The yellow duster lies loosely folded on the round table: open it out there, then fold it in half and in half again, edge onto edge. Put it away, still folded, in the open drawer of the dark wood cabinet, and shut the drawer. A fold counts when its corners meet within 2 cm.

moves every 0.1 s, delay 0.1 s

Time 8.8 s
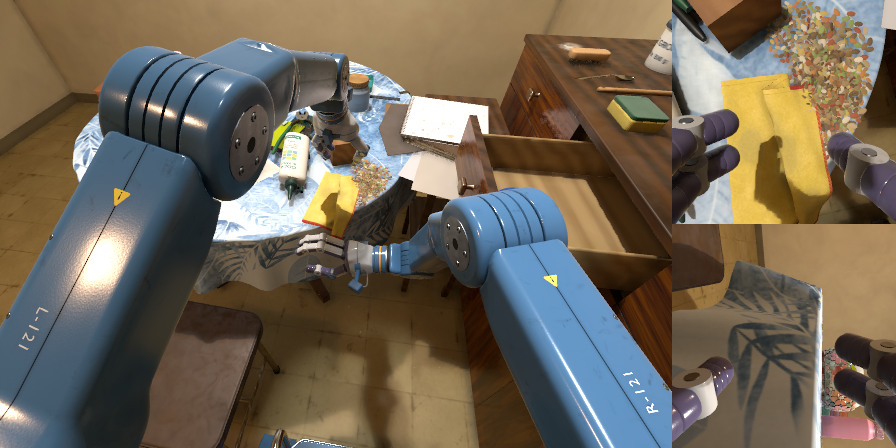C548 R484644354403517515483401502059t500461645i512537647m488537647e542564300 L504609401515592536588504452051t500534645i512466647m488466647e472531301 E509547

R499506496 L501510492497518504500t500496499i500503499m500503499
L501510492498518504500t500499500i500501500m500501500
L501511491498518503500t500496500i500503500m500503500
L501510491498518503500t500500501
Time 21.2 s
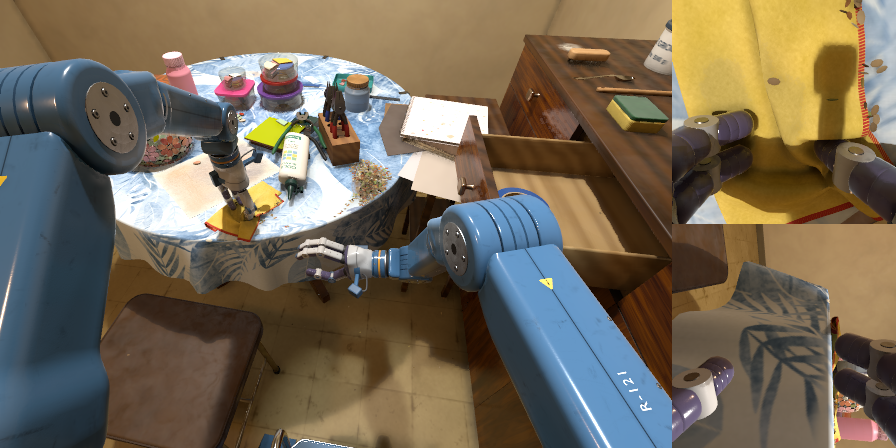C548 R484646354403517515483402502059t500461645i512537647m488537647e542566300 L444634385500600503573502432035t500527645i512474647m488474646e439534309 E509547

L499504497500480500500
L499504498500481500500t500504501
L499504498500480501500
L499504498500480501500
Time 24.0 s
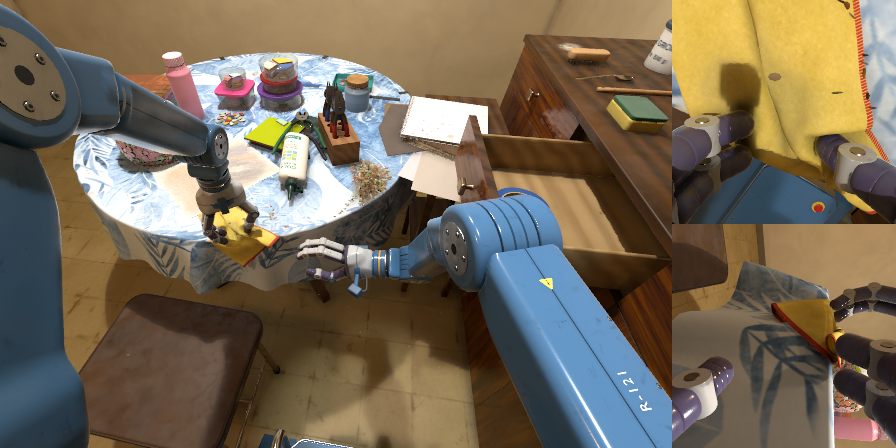C548 R484646354403517515483402502059t500461645i512537647m488537647e542566300 L442634367500600503592499538036t500527645i512475646m488473647e434522300 E509547

hold
hold
hold
Li500496502
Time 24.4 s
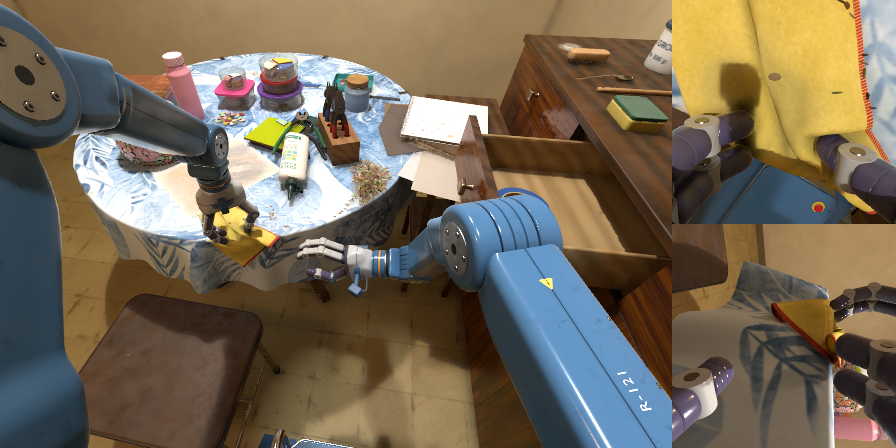C548 R484646354403517515483402502059t500461645i512537647m488537647e542566300 L442634367500600503592499538036t500527645i512475646m488473647e434522300 E509547

hold
hold
Lt500499501
hold
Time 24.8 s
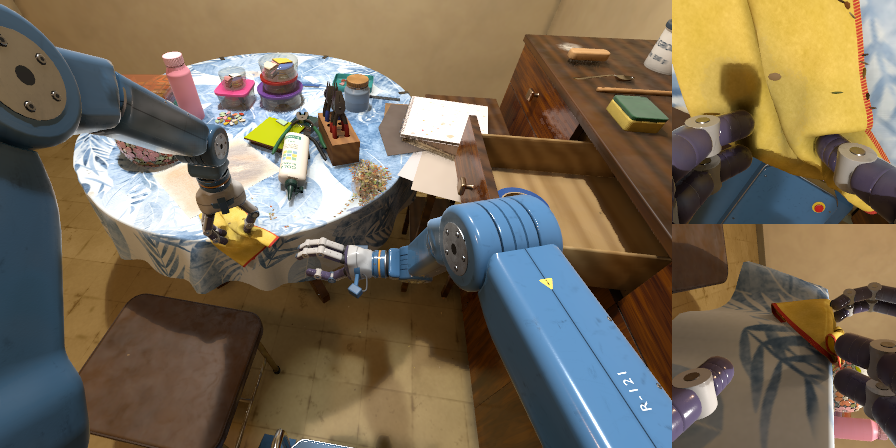C548 R484646354403517515483402502059t500461645i512537647m488537647e542566300 L442634367499600503592499538036t500527645i512475647m488473647e434522300 E509547

Li500495501
hold
Lt500499500
hold
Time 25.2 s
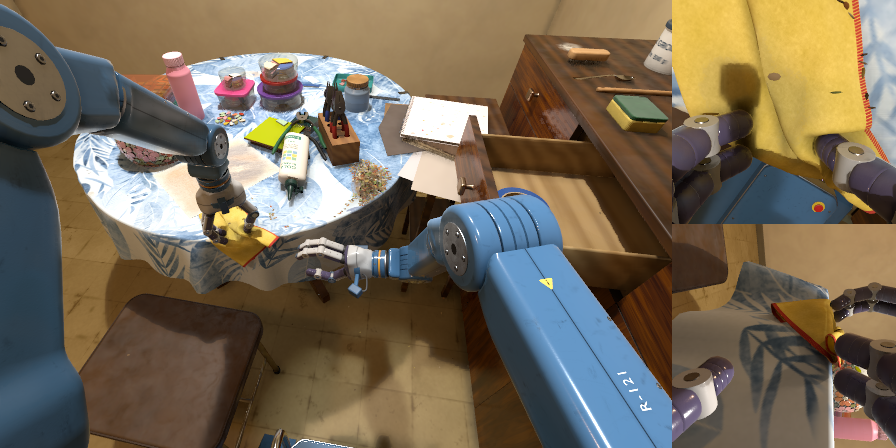C548 R484646354403517515483401502059t500461645i512537647m488537647e542566300 L442634367500600503592499538036t500527646i512474647m488473647e434522300 E509547

hold
hold
hold
hold
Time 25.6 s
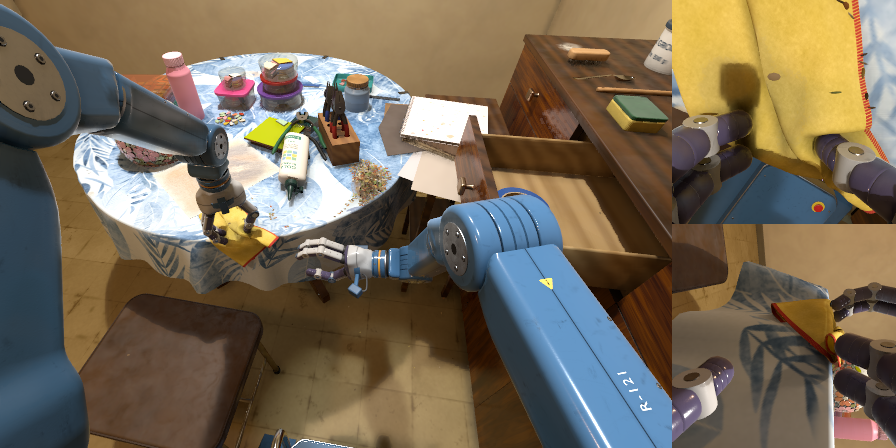C548 R484646354403517515483401502059t500461645i512537647m488537647e542566300 L442634367500600503592499538036t500527646i512474647m488473647e434522300 E509547

hold
hold
hold
hold
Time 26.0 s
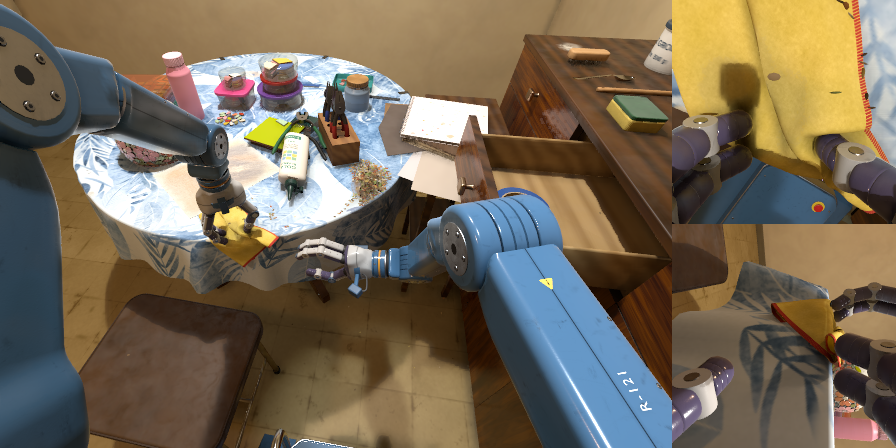C548 R484646354403517515483401502059t500461645i512537647m488537647e542566300 L442634367500600503592499538036t500527646i512474647m488473647e434522300 E509547

hold
hold
hold
hold
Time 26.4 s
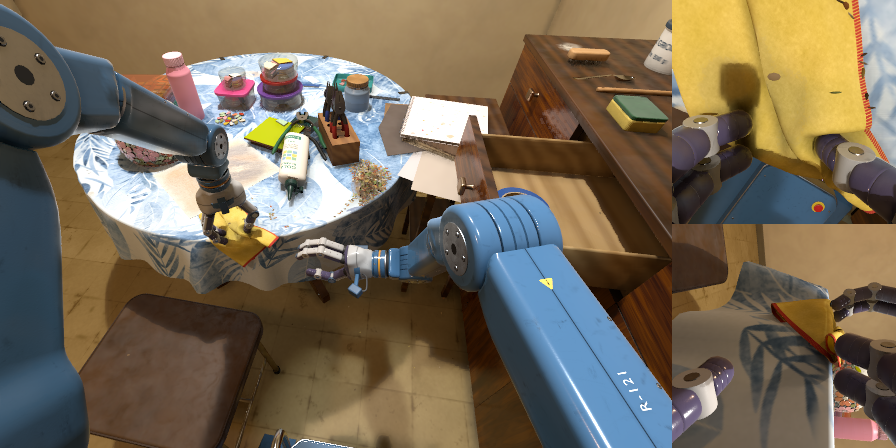C548 R484646354403517515483401502059t500461645i512537647m488537647e542566300 L442634367500600503592499538036t500527646i512474647m488473647e434522300 E509547

hold
L499496499499501501500t500500499
L499489501499503501500t500502499i500494501m500499499
L500488502499509501500i500497500
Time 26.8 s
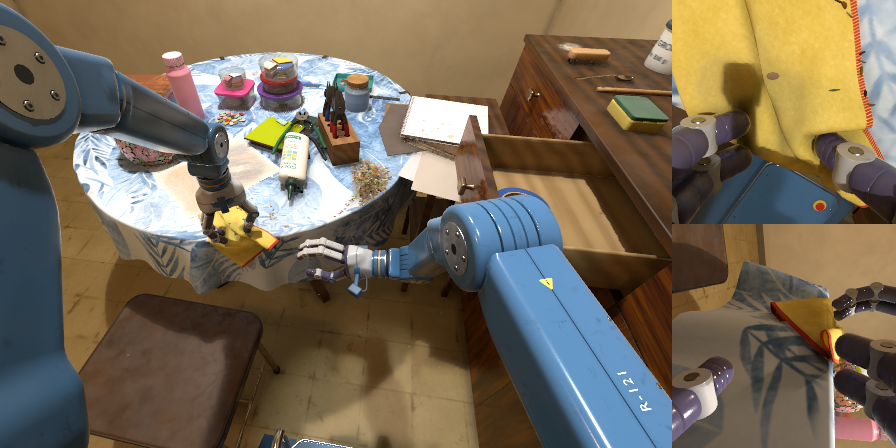C548 R484646354403517515483402503059t500461645i512537647m488537647e543565300 L443632367499600502593500537038t500527645i512471647m488473647e435521299 E509547

L502492501500514500500t500504500m500497499
L502496502500517500500i500501499m500497500
L502498503500518500500t500504500i500499499m500496500
L502500502500518501500t500503501
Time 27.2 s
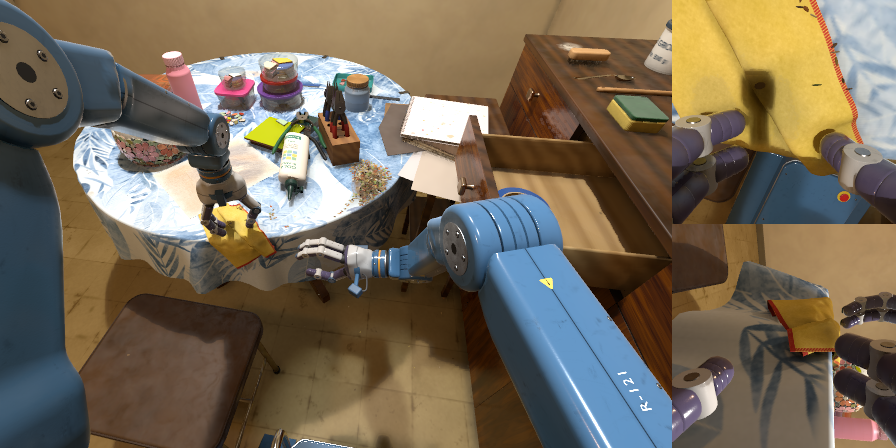C548 R484646354403517515483402503059t500461645i512537647m488537647e542565300 L444631369500600502599500514043t500531645i512470647m488471646e436522299 E509547

L502499502500518501500t500504500i500497500m500496500
L502499502500518500500
L503499502501518500500t500504500i500496500m500496500
L502500503501518500500
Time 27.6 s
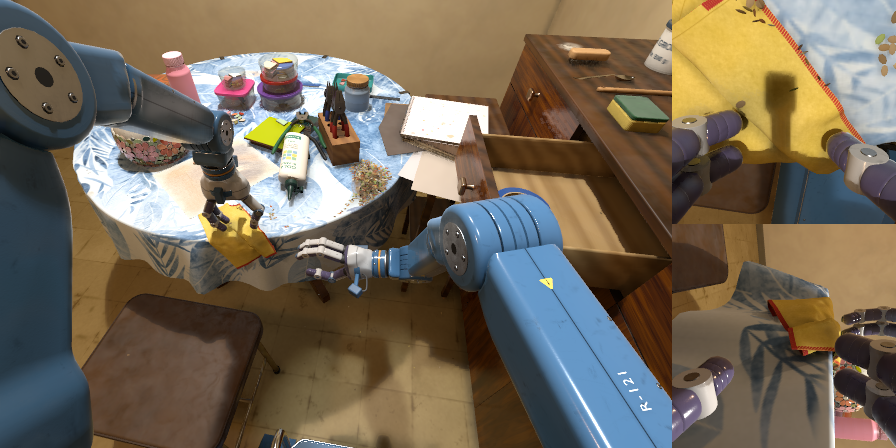C548 R484646354403517515483402503059t500461645i512537647m488537647e542565300 L445631370499600502599501487050t500535645i512467647m488467646e437522300 E509547

L502499503500517500500t500504500i500496500m500496500
L502499502500517500500
L503499502500518500500t500504500i500496500m500496500
L503499502501518500500
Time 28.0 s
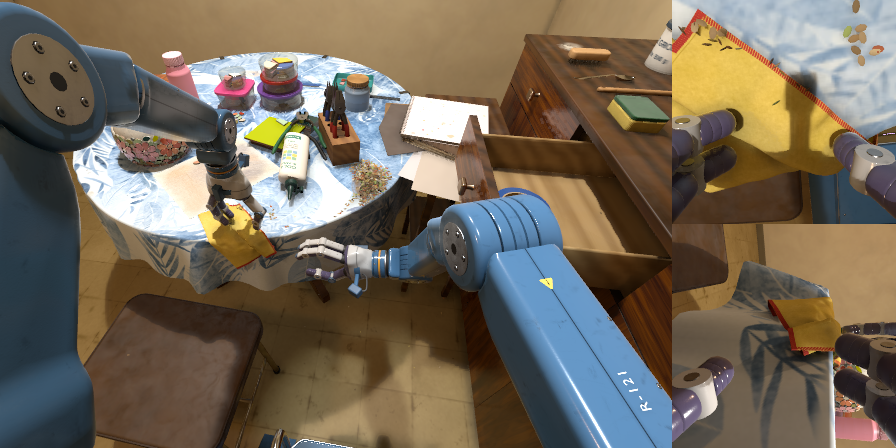C548 R484646354403517515483402503059t500461645i512537647m488537647e542565300 L447631372500600502593501462058t500538645i512463646m488463646e439524301 E509547

L502499503501518501500t500503500i500496500m500496500
L502499502500517501500
L502500502500517500500t500503500i500497500m500496500
L502503502500515500500
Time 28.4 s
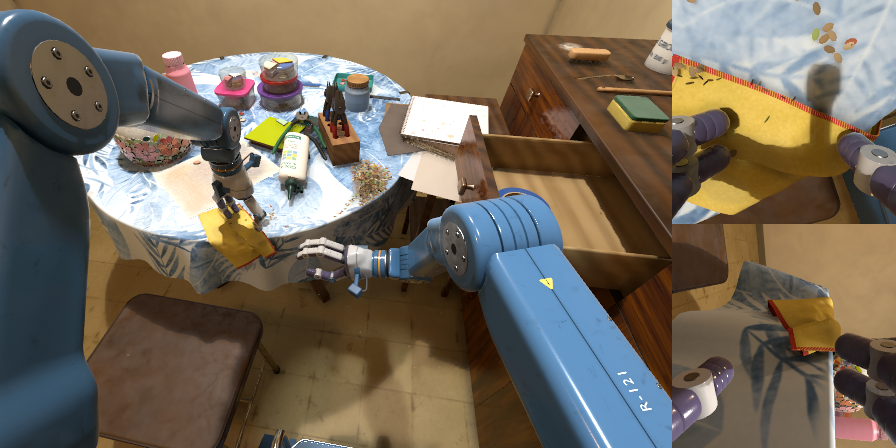C548 R484646354403517515483402503059t500461645i512537647m488537647e542565300 L448631374500600502579501439064t500541645i512460646m488460646e440525302 E509547

L502506501500512500500i500498500
L501510500500507500500
L500512499
L499507498
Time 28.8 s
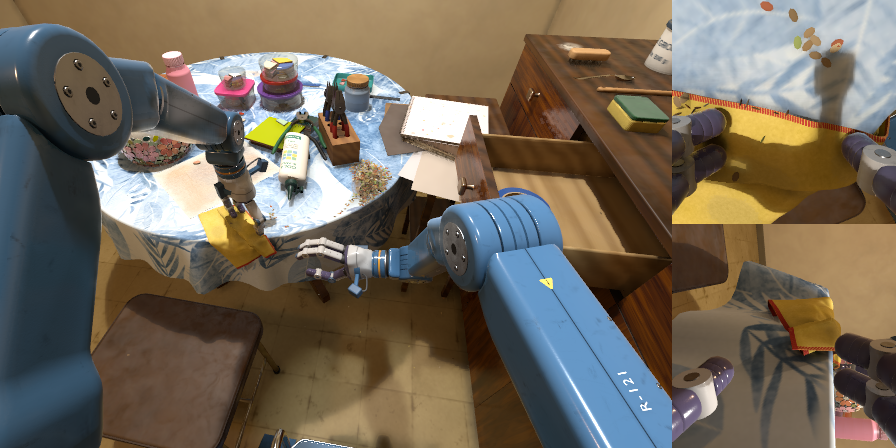C548 R484646354403517515483402503059t500461645i512537647m488537647e542565300 L449634375500600502572501430068t500543645i512458646m488458646e441527304 E509547

L499504498m500500501
L499504498500500500500
hold
hold
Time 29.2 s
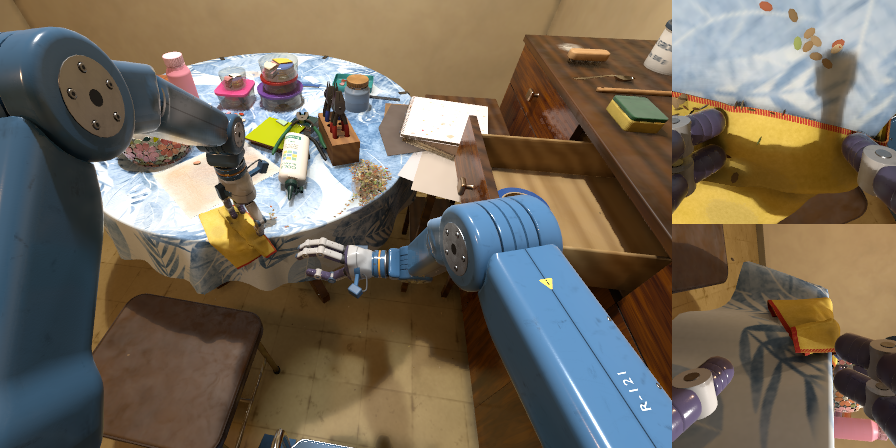C548 R484646354403517515483402502059t500461645i512537647m488537647e542566300 L449634375500600503572502430068t500543645i512458646m488458646e441527304 E509547

hold
Lt500501501m500501501
hold
hold
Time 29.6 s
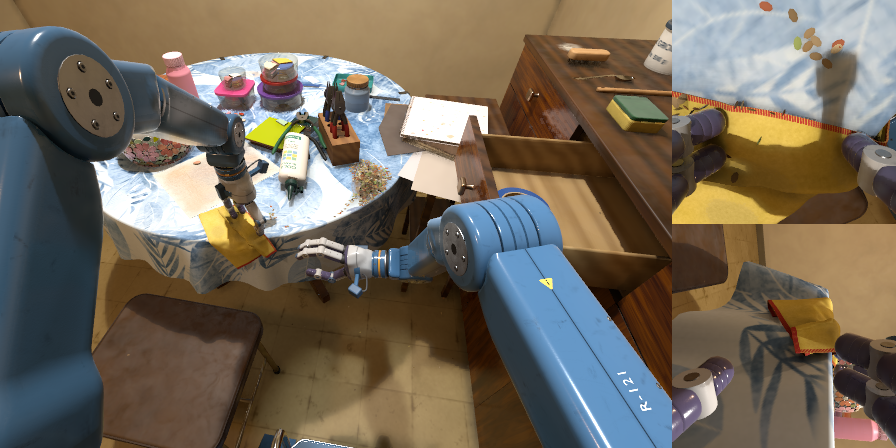C548 R484646354403517515483402502059t500461645i512537647m488537647e542566300 L449634375500600503572502430068t500543645i512458646m488458646e441527305 E509547

L499505498
hold
Lm500500501
hold
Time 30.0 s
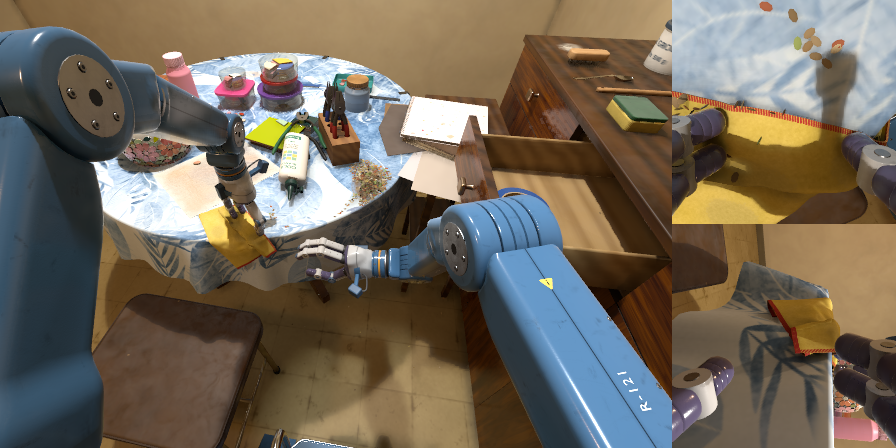C548 R484646354403517515483402502059t500461645i512537647m488537647e542566301 L449634376500600503572502430068t500543646i512458646m488458646e441527305 E509547

hold
hold
hold
Lm500501501
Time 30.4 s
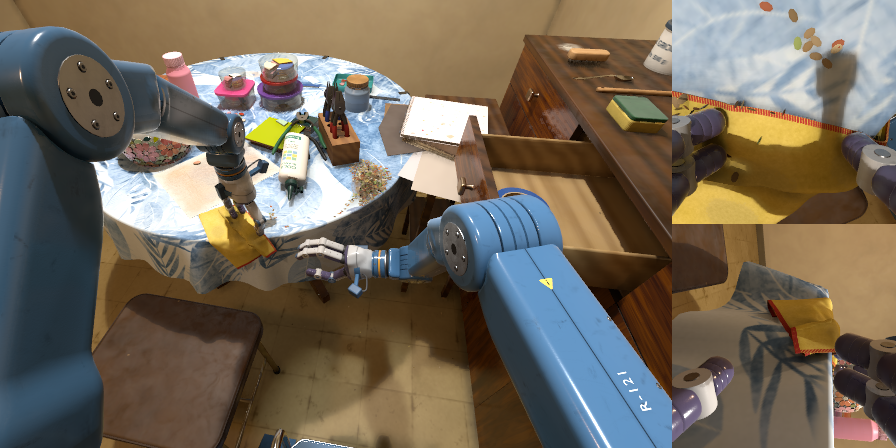C548 R484646354403517515483402502059t500461645i512537647m488537647e542566301 L449634376500600503572502430068t500543646i512458646m488458647e441527305 E509547

hold
hold
hold
hold
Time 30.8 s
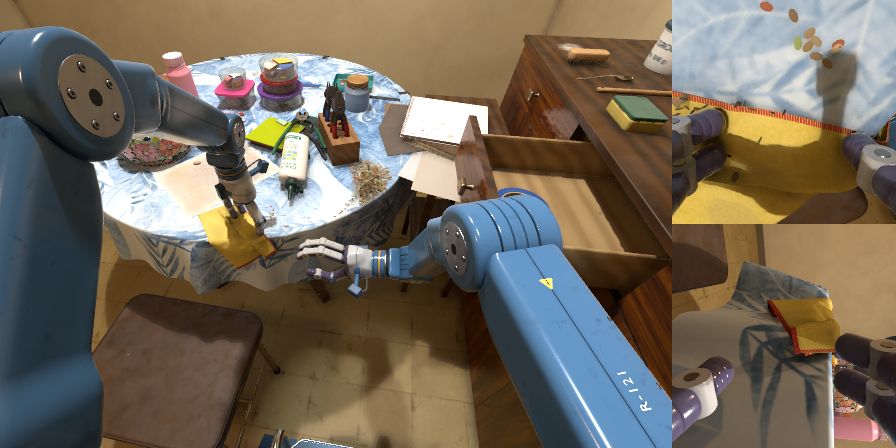C548 R484646354403517515483402502059t500461645i512537647m488537647e542566301 L448634376500600503572502430068t500543646i512458646m488458647e441527305 E509547

hold
hold
L498506499m500500501
L494505505500496500500
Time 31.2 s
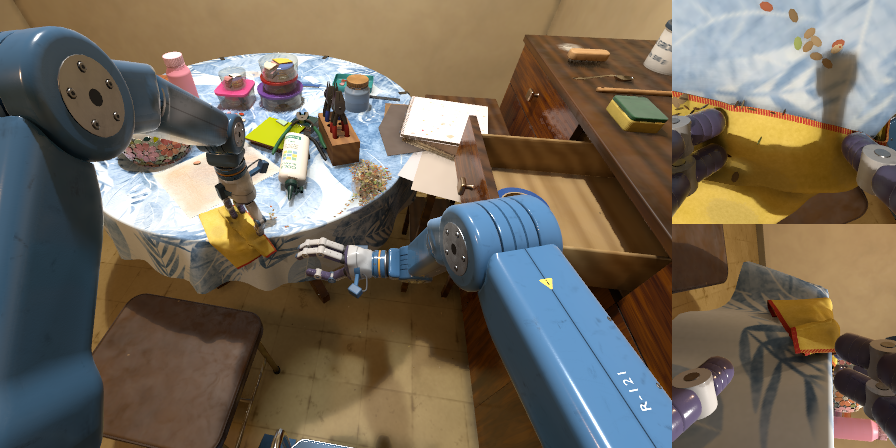C548 R484646354403517515483402502059t500461645i512537647m488537647e542566301 L448634376500600503572502430068t500543646i512458646m488458647e441527305 E509547

L490505510500493500500t500501500
L489506510499490499500
L490505507500487499500m500496500
L492505503500485499500t500498500
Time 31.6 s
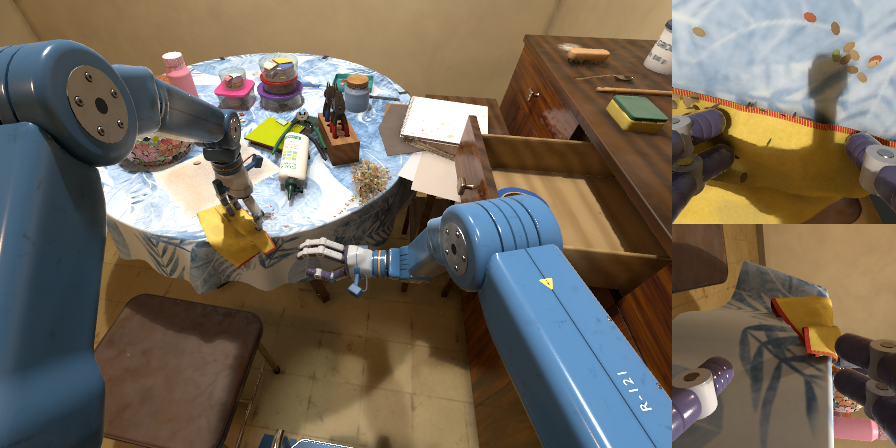C548 R484646354403517515483402502059t500461645i512537647m488537647e542566301 L445634380500600503580502440067t500545646i512458646m488464646e439531307 E509547

L494505500500484499500m500492501
L495505498499483499500m500492501
L496505497499483500500t500498500m500492501
L496505496499482499500t500498500m500493501
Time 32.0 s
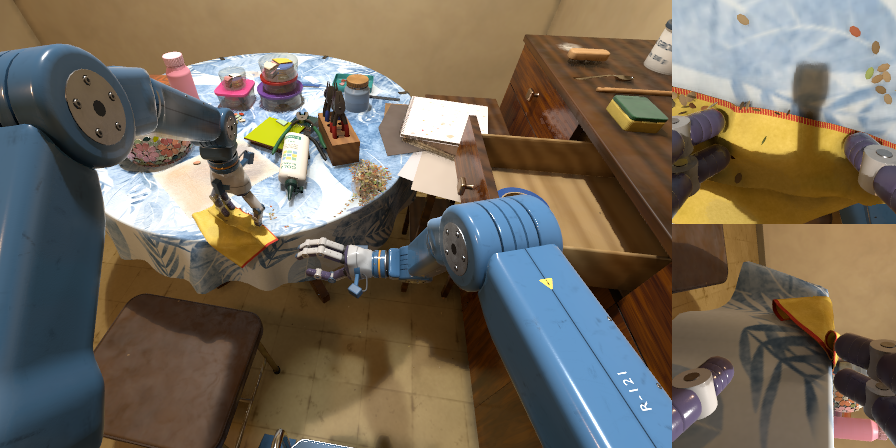C548 R484646354403517515483402502059t500461645i512537647m488537647e542566300 L444634381500600503592502460069t500544646i512457646m488459646e438531307 E509547

L497505494500482499500
L497505492500482499500
L497505490499482499500
L497505489499482499500m500500501
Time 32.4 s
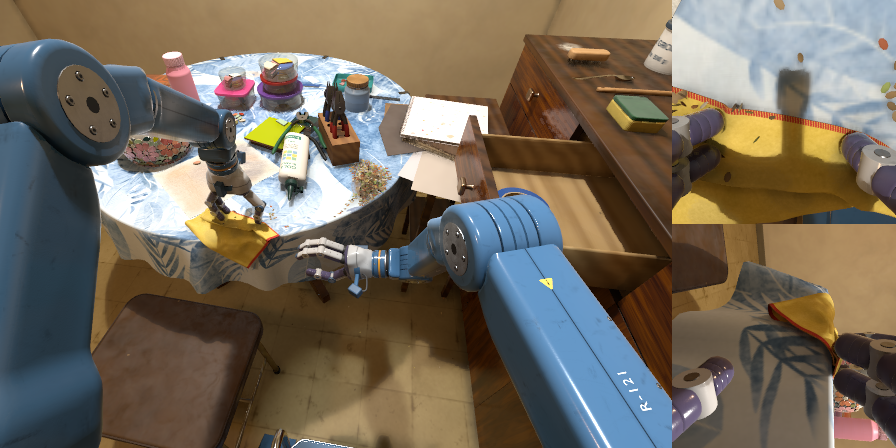C548 R484646354403517515483401502059t500461645i512537647m488537647e542566300 L443634379499600503599501483070t500543646i512457646m488454646e438530306 E509547

L497505488499482498500m500501501
L497505486499483498500m500502501
L497506483499484498500m500503501
L497506479499485499500m500504501
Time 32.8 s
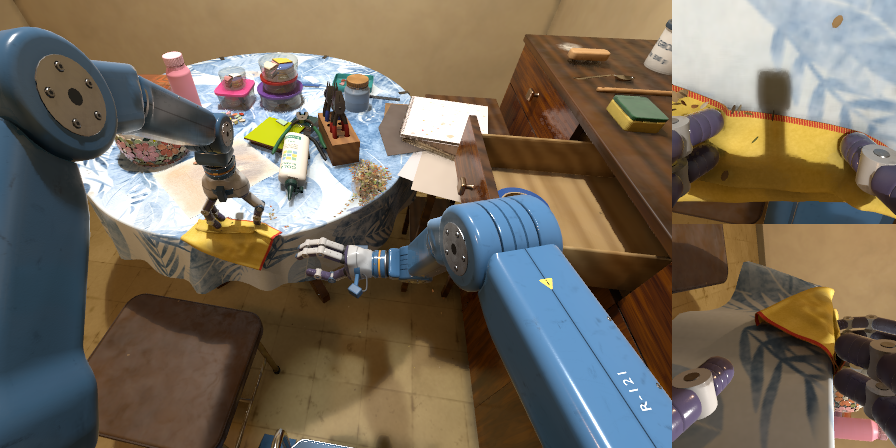C548 R484646354403517515483401502059t500461645i512537647m488537647e542566300 L443634375499600503600501506070t500542646i512457646m488454646e436527304 E509547

L497506478499486498500t500501500m500505501
L498506483499491498500
Lm500504502
Lm500504502
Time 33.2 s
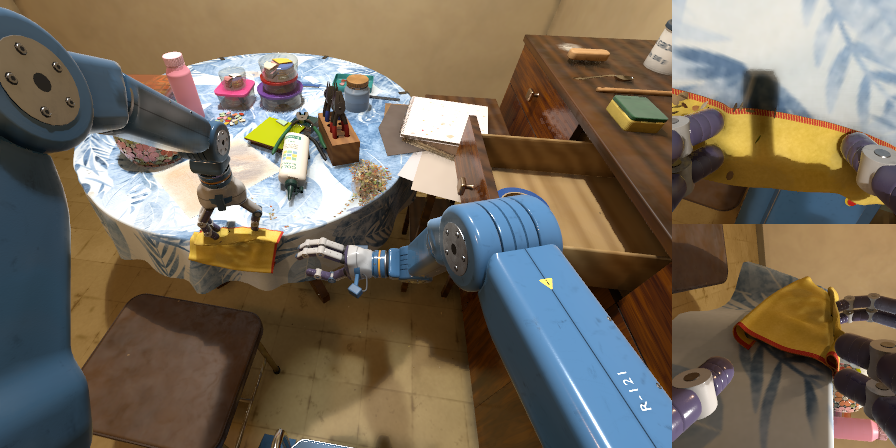C548 R484646354403517515483402502059t500461645i512537647m488537647e542566301 L442634369499600502598501517069t500543646i512457646m488457646e435524302 E509547

hold
hold
hold
Lm500504501
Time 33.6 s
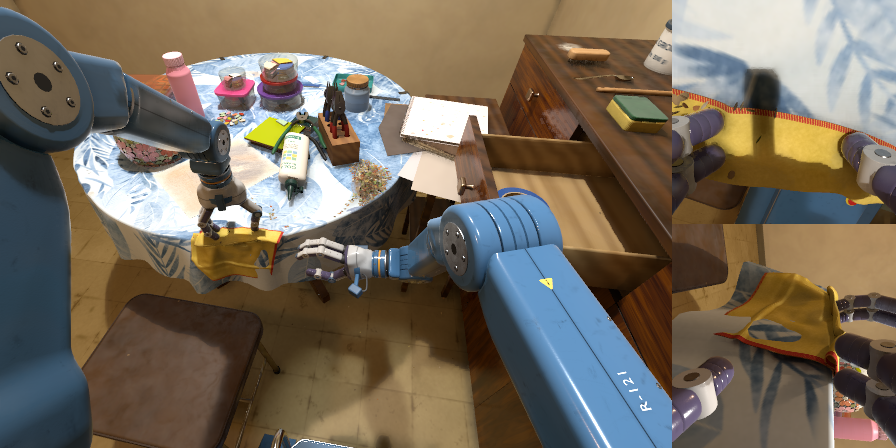C548 R484646354403517515483402502059t500461645i512537647m488537647e542566301 L442634369498600502598501517068t500543646i512457646m488457647e435524302 E509547

hold
hold
hold
hold
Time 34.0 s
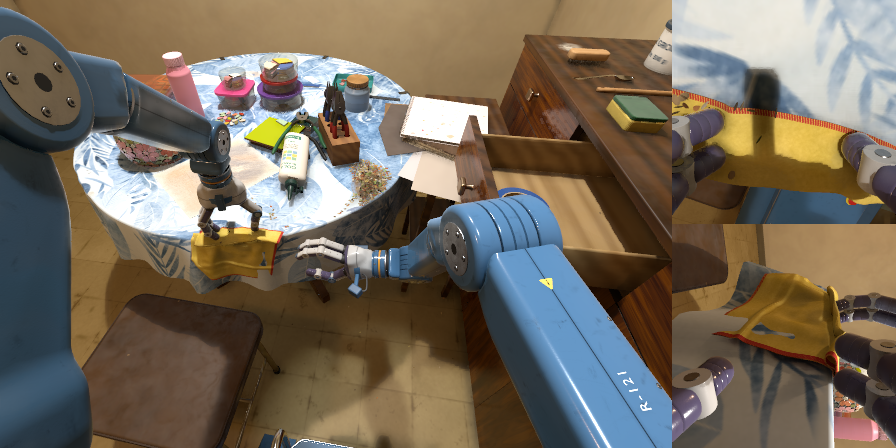C548 R484646354403517515483402502059t500461645i512537647m488537647e542566301 L442634369498600502598501517068t500543646i512458646m488457646e435524302 E509547

hold
hold
Lm500504501
hold
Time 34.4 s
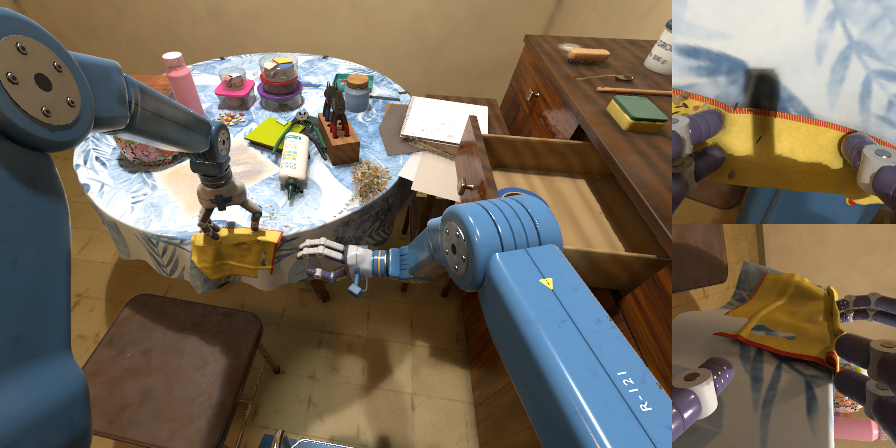C548 R484646354403517515483402502059t500461645i512537647m488537647e542566301 L442634369498600502598501517068t500543646i512458646m488457646e435524302 E509547

hold
hold
hold
Lm500505501
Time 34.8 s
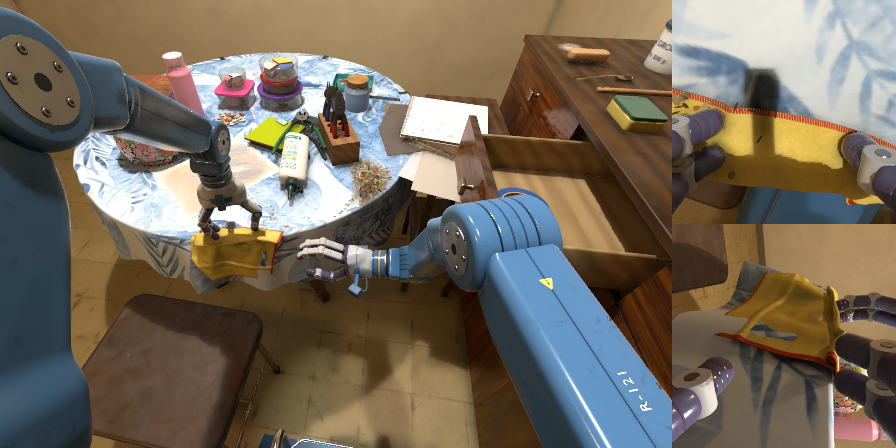C548 R484646354403517515483402502059t500461645i512537647m488537647e542566301 L442634369498600502598501517068t500543646i512458646m488458646e435524302 E509547

hold
hold
hold
hold
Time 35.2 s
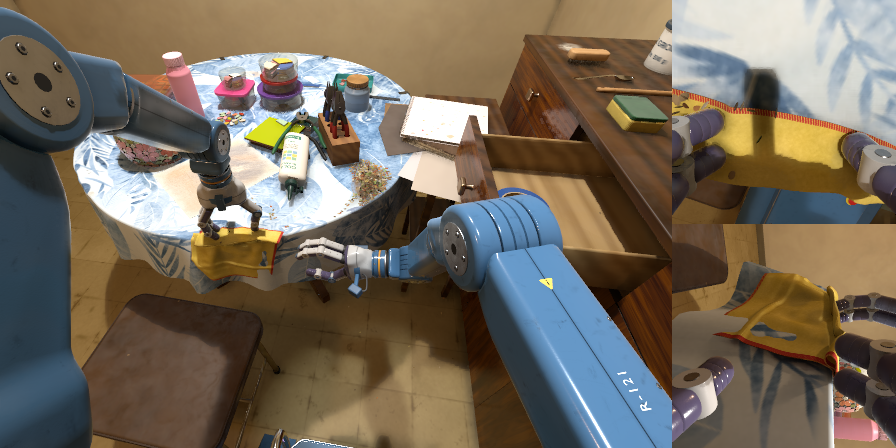C548 R484646354403517515483402502059t500461645i512537647m488537647e542566301 L442634369498600502598501517068t500543646i512458646m488458646e435524302 E509547

hold
hold
hold
hold
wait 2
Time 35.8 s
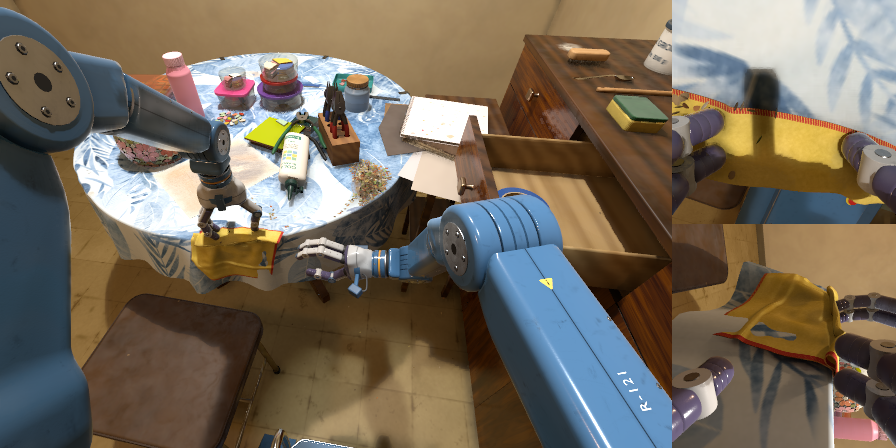C548 R484646354403517515483402502059t500461645i512537647m488537647e542566301 L442634369498600502598501517068t500543646i512458646m488458646e435524302 E509547

hold
hold
hold
hold
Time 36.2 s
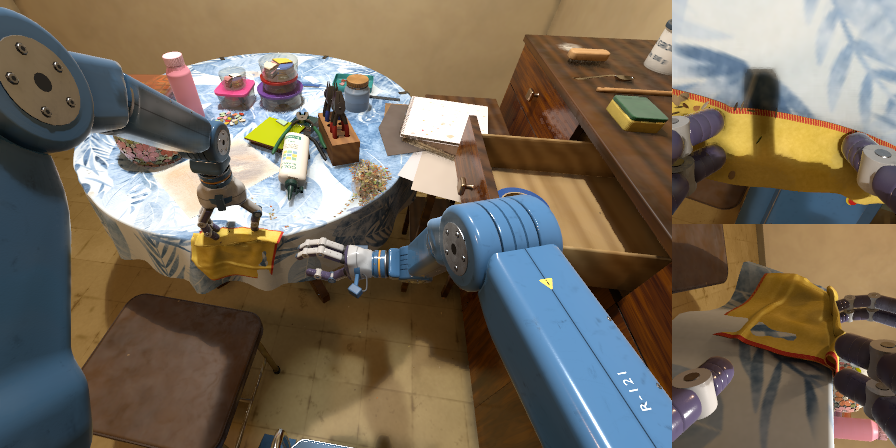C548 R484646354403517515483402502059t500461645i512537647m488537647e542566301 L442634369498600502598501517068t500543646i512458646m488458646e435524302 E509547

hold
hold
hold
L500506504m500506501
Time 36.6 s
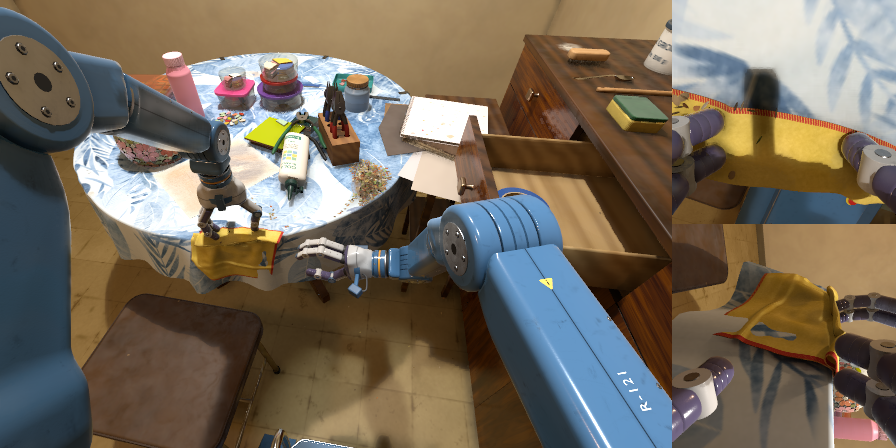C548 R484646354403517515483402502059t500461645i512537647m488537647e542566301 L442634369498600502598501517068t500543646i512458646m488458646e435524302 E509547

L502506511
L503506515501500498500
L502505516
L502505516
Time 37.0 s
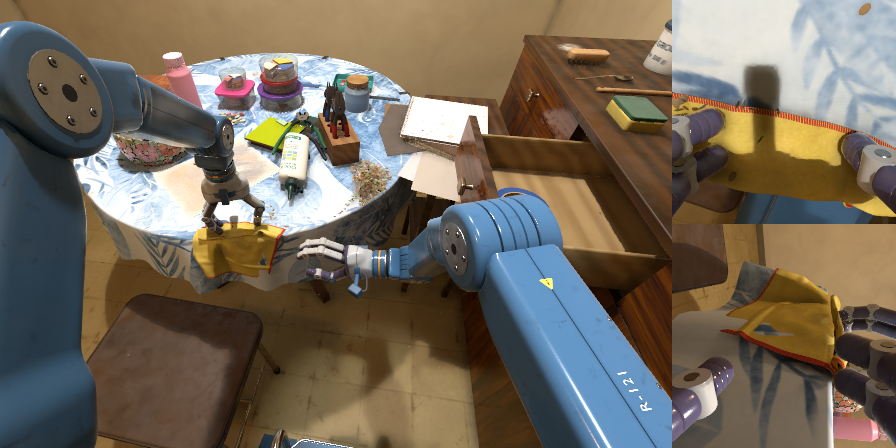C548 R484646354403517515483402502059t500461645i512537647m488537647e542566301 L443634375499600502598501518067t500543646i512458646m488460646e437528305 E509547

L502505516m500503501
L502505516501501498500m500502502
L502505516m500501502
L503505516501501499500m500500502
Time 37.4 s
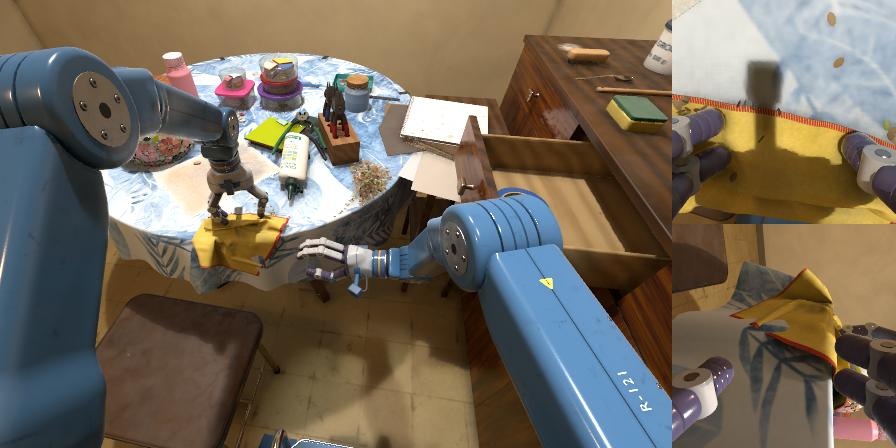C548 R484646354403517515483402502059t500461645i512537647m488537647e542566301 L444634382499600502599501517067t500543646i512458646m488461647e439533308 E509547

L503505516501501499500m500500501
L503505515500501498500m500500501
L503505515500501498500
L503505514501502498500m500500501
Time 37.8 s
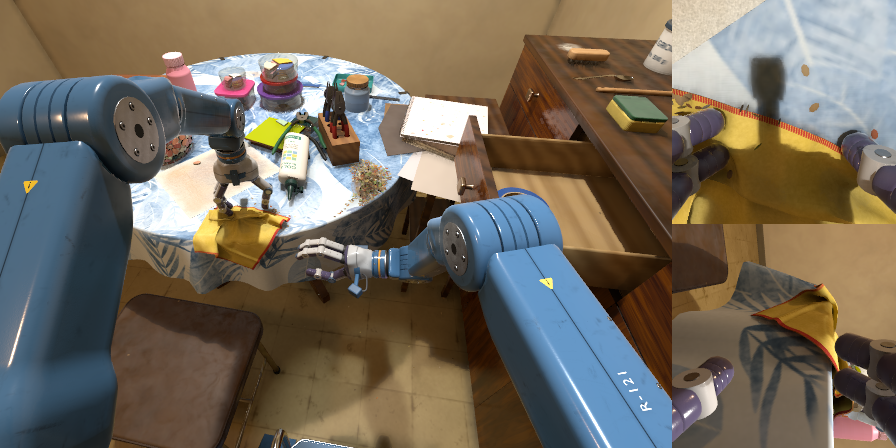C548 R484646354403517515483402502059t500461645i512537647m488537647e542566301 L446634389499600501599501515068t500543646i512458646m488459647e442540312 E509547

L503504513
L502504507m500500501
Lm500501500
Lm500501500
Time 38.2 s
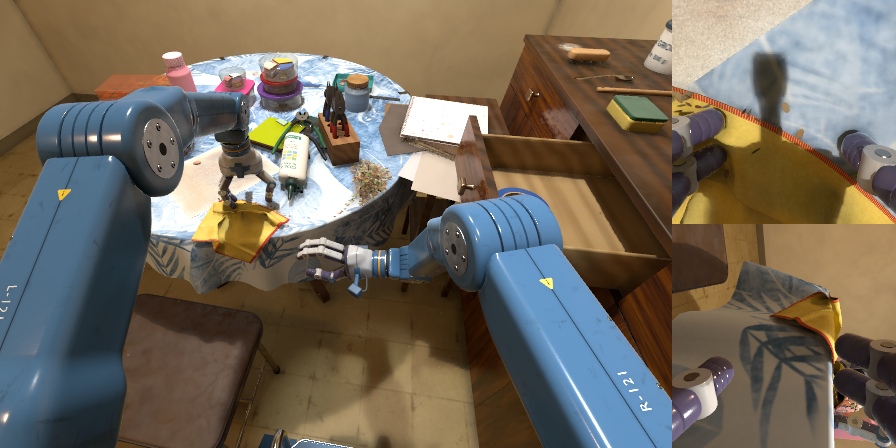C548 R484646354403517515483402502059t500461645i512537647m488537647e542566300 L447634394499600501599501514068t500543646i512458646m488458647e443545314 E509547

hold
Lm500501500
L499504497
hold
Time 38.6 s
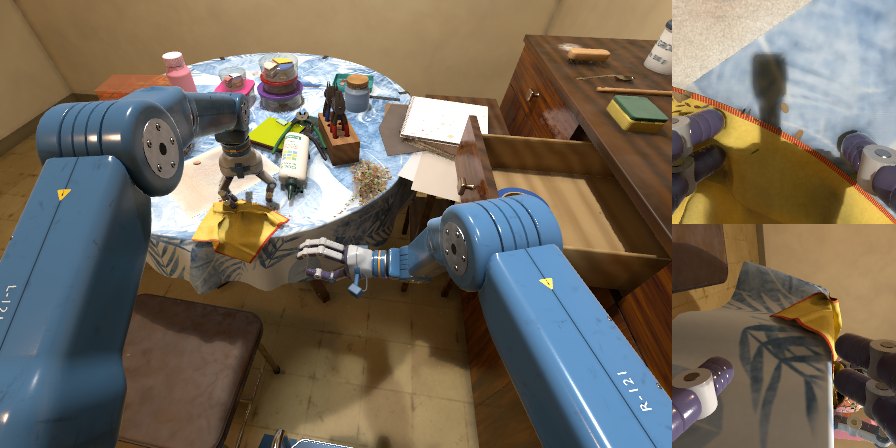C548 R484646354403517515483402502059t500461645i512537647m488537647e542566300 L447634394499600502599501513069t500543646i512458646m488457646e443545314 E509547

hold
Lm500502501
hold
hold
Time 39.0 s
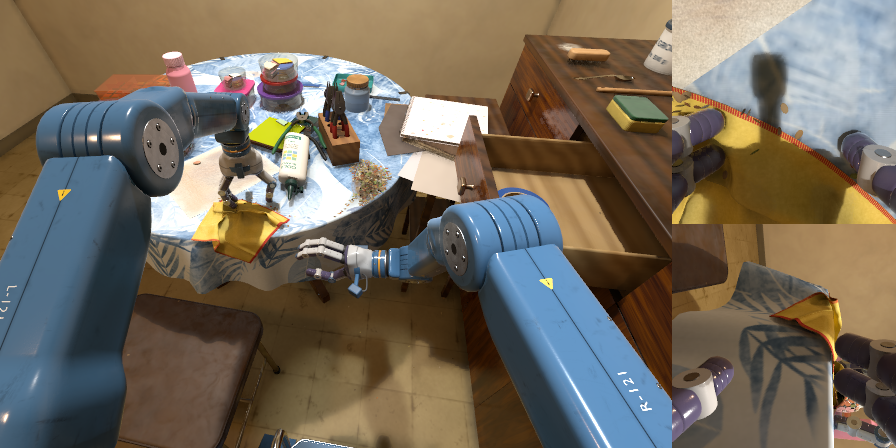C548 R484646354403517515483402502059t500461645i512537647m488537647e542566301 L447634394499600502599501513069t500543646i512458646m488457646e443545314 E509547

hold
hold
Lm500503501
hold
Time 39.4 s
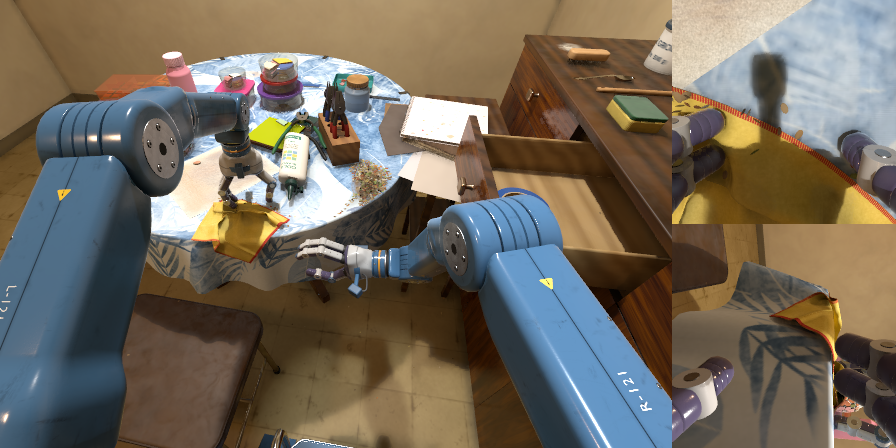C548 R484646354403517515483402502059t500461645i512537647m488537647e542566301 L447634394499600502599501514069t500543646i512458646m488457646e443545314 E509547

hold
hold
hold
Lm500503501
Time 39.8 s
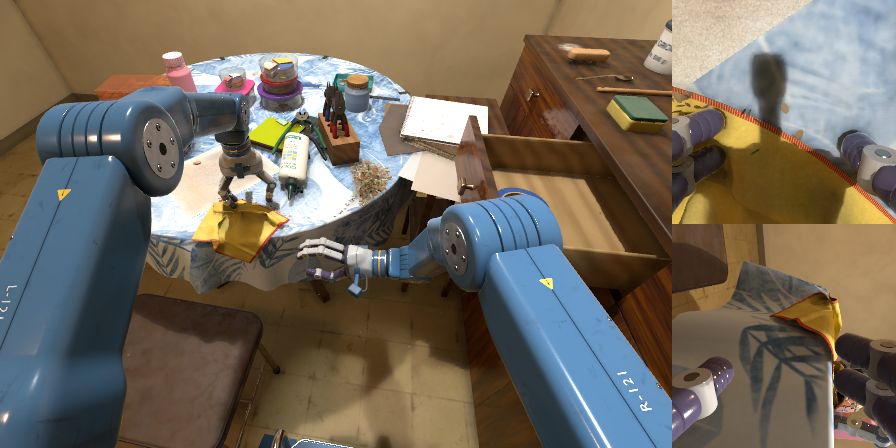C548 R484646354403517515483402502059t500461645i512537647m488537647e542566301 L447634394499600502599501513068t500543646i512458646m488457646e443545314 E509547

hold
hold
hold
hold
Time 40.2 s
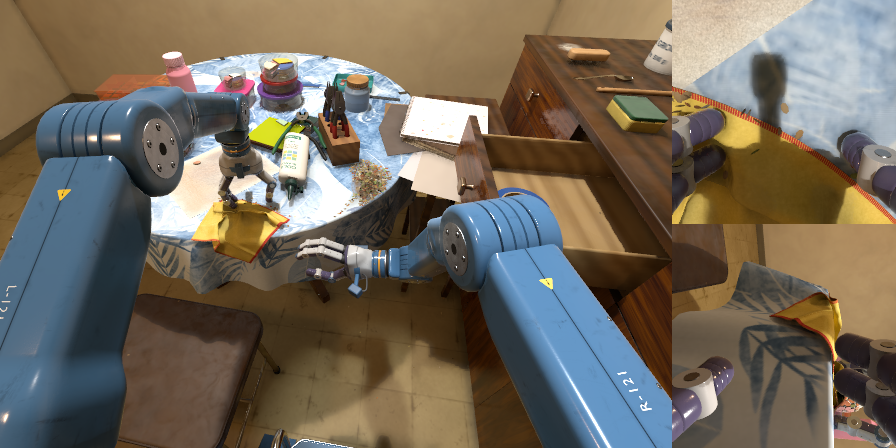C548 R484646354403517515483402502059t500461645i512537647m488537647e542566301 L447634394499600502599501513068t500543646i512458646m488457646e443545314 E509547

Lm500504501
hold
hold
hold
hold
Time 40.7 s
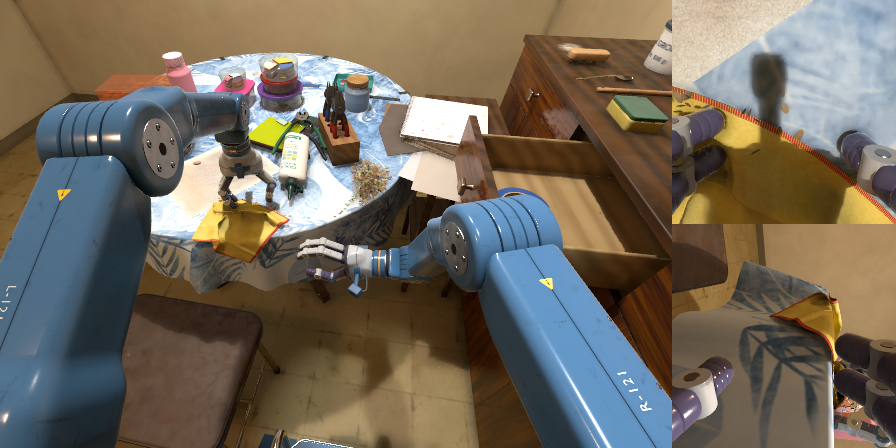C548 R484646354403517515483402502059t500461645i512537647m488537647e542566301 L447634394499600502599501513068t500543646i512458646m488458646e443545314 E509547

L499504497
hold
hold
hold
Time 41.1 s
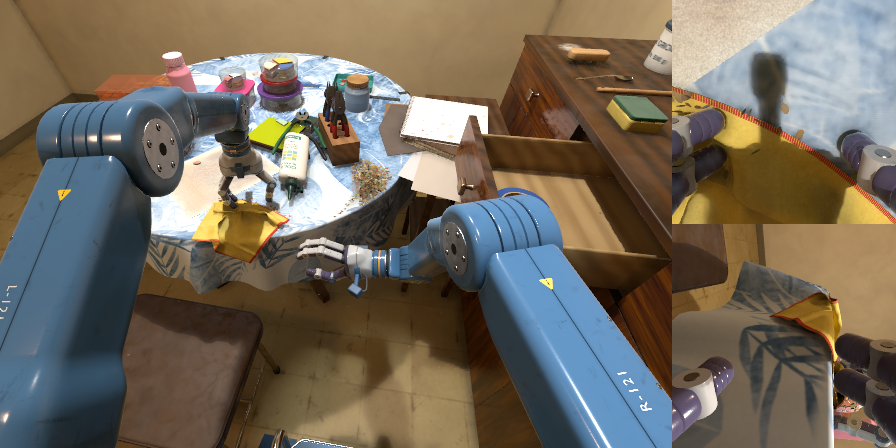C548 R484646354403517515483402502059t500461645i512537647m488537647e542566301 L447634394499600502599501513068t500543646i512458646m488458646e443545314 E509547

hold
hold
hold
hold
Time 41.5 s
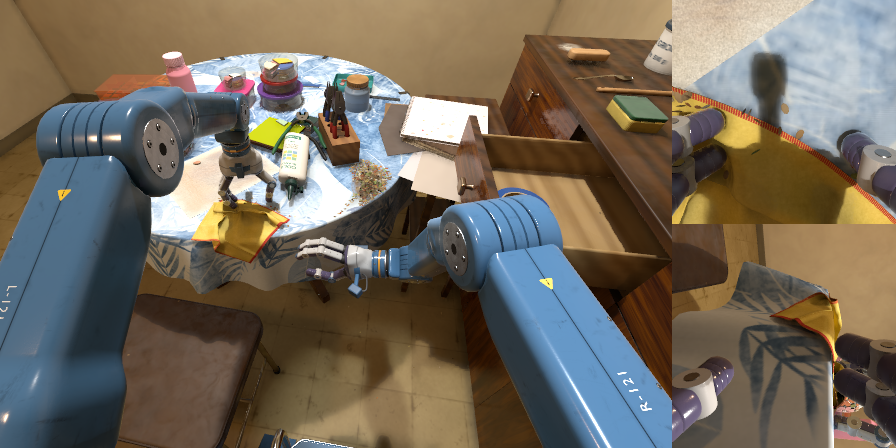C548 R484646354403517515483402502059t500461645i512537647m488537647e542566301 L447634394499600502599501513068t500543646i512458646m488458646e443545314 E509547

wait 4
L498492494
L497481491500501499500t500503500i500497500m500501502
L496481488500503499500m500497500
L496489485501505500500t500505500i500495500m500493499
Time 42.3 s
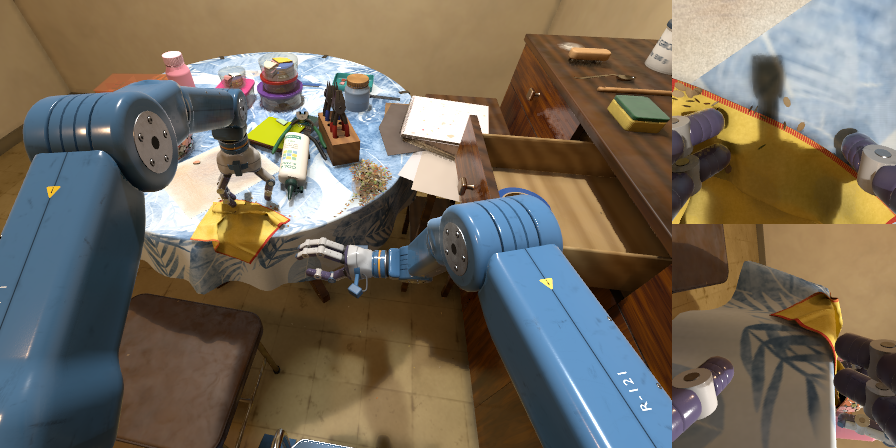C548 R484646354403517515483402503059t500461645i512537647m488537647e543565300 L446630392500600501599500512069t500544646i512457646m488460648e442539311 E509547

L496496483501507500500t500504500m500493499
L495499484500507500500t500505500i500495500m500493499
L495500484500507500500t500504500i500496500m500495500
L495500484500508500500t500505500i500495500m500494500
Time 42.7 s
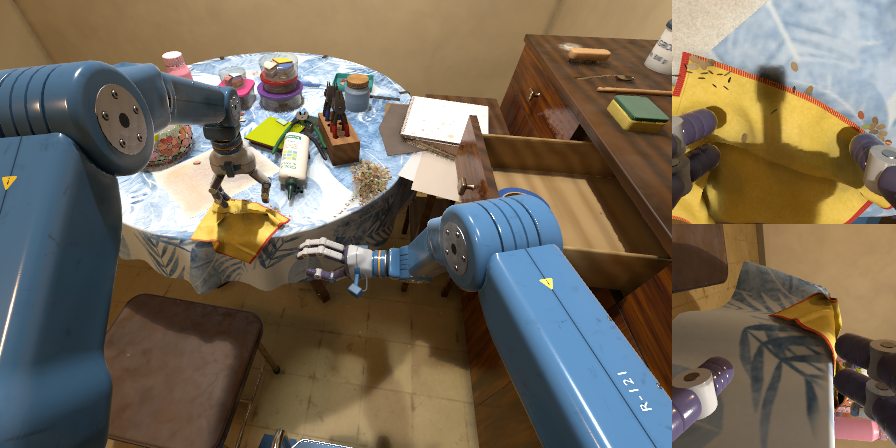C548 R484646354403517515483402503059t500461645i512537647m488537647e542565300 L445629386500600502600500502080t500549646i512452647m488452647e440533307 E509547

L495499483500508500500t500505500i500495500m500495500
L495500484500507501500t500505500i500495500m500495500
L495500484500507501500t500505500i500495500m500495500
L495500484500507500500i500496500
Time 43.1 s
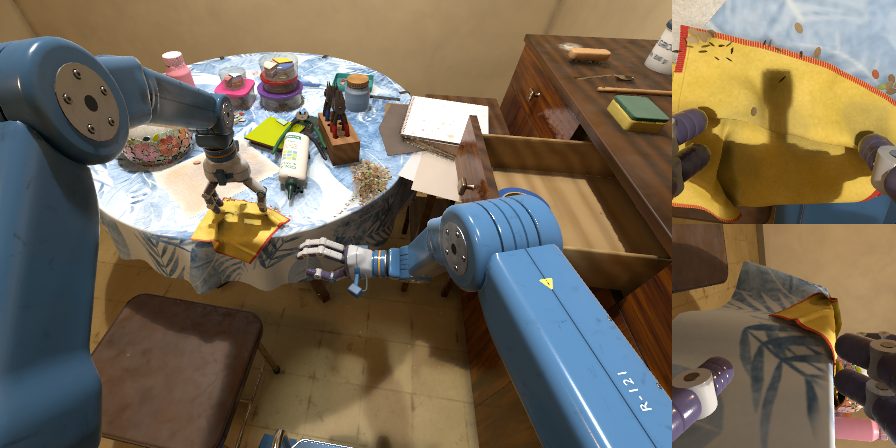C548 R484646354403517515483402503059t500461645i512537647m488537647e542566300 L443629380500600503600500491091t500555646i512447647m488447647e437528304 E509547

L495500484500507500500t500505500i500495500m500495500
L495500484500507501500i500496500
L496505486500506501500t500504500i500496500m500496500
L496510490500504500500
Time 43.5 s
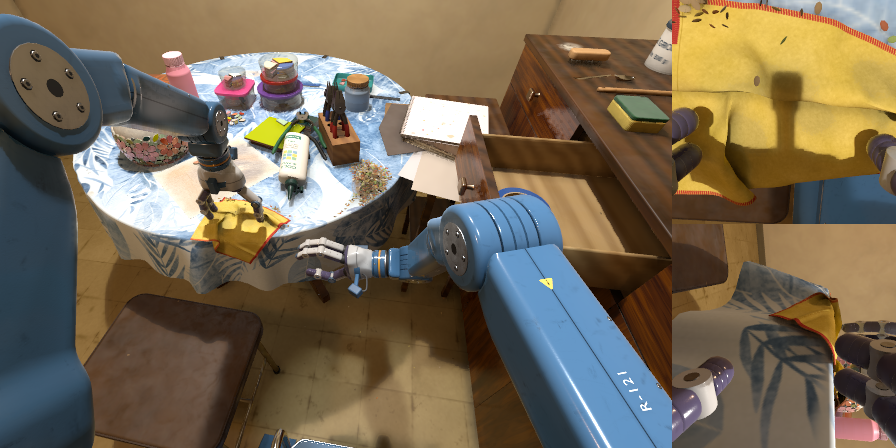C548 R484646354403517515483402503059t500461645i512537647m488537647e543566300 L442630375500600503598501480101t500560646i512442647m488442647e435525302 E509547

L497514494
L498515497
L499509498
hold
